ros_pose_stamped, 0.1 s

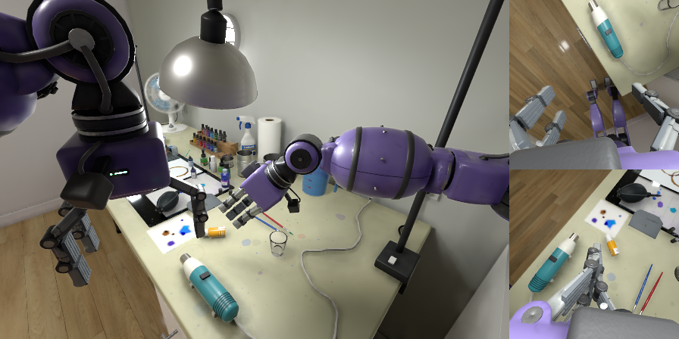R 668 -154 149, 40 52 -75, 70 -71 -11, 0. L 488 14 275, 0 0 -100, 0 -100 0, 128. Head -22 27. Camera 217 -34 514, 83 -33 -45, -37 -93 0
right_pose: {position: {x: 0.6681, y: -0.1542, z: 0.1493}, orientation: {x: -0.873, y: -0.339, z: -0.301, w: 0.179}}
right_gripper: {position: 0.0000}
left_pose: {position: {x: 0.4876, y: 0.0144, z: 0.2749}, orientation: {x: 1.000, y: 0.001, z: 0.001, w: 0.000}}
left_gripper: {position: 0.1280}
head: {pan: -0.382, tilt: 0.472}

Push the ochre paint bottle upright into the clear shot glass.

right_pose: {position: {x: 0.7020, y: -0.1367, z: 0.1403}, orientation: {x: -0.874, y: -0.361, z: -0.270, w: 0.183}}
right_gripper: {position: 0.0400}
left_pose: {position: {x: 0.4881, y: 0.0145, z: 0.2746}, orientation: {x: 1.000, y: 0.001, z: 0.000, w: 0.000}}
